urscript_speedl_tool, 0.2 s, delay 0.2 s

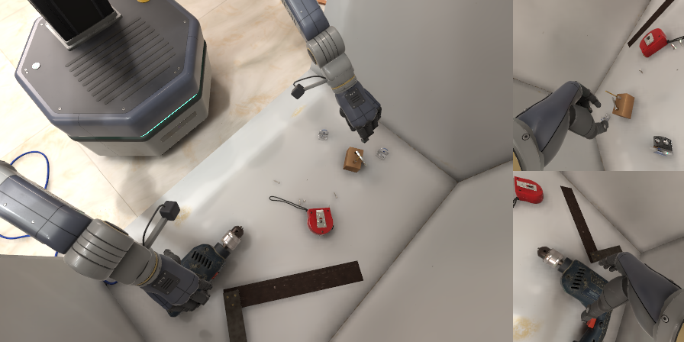R -163 619 -12, -12 98 12, 75 17 -63, 96, tips 15 -12 123, 21 106 124, 4 106 125, -13 107 122, -28 104 102. L 258 636 330, 39 91 -12, -38 29 88, 18, tips 15 -24 124, 15 -71 126, 7 -44 74, -10 -40 66, -21 -39 60. Camera 828, -2 94 33, 100 2 0

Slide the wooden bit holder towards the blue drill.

speedl(in_tool([0.000, 0.000, 0.000, 0.00, 0.00, 0.00]), a=5) # right
rq_move(0) # right
set_thumb([0.000, 0.000, 0.000]) # right
set_index([0.000, 0.000, 0.000]) # right
set_middle([0.000, 0.000, 0.000]) # right
set_ring([0.000, 0.000, 0.000]) # right
set_little([0.000, 0.000, 0.000]) # right
speedl(in_tool([0.002, -0.011, 0.010, -0.19, 0.29, -0.66]), a=5) # left
rq_move(182) # left
set_thumb([0.000, 0.013, 0.000]) # left
set_index([0.000, -0.011, 0.000]) # left
set_middle([0.000, 0.000, 0.000]) # left
set_ring([0.000, 0.000, 0.000]) # left
set_little([0.000, 0.000, 0.000]) # left
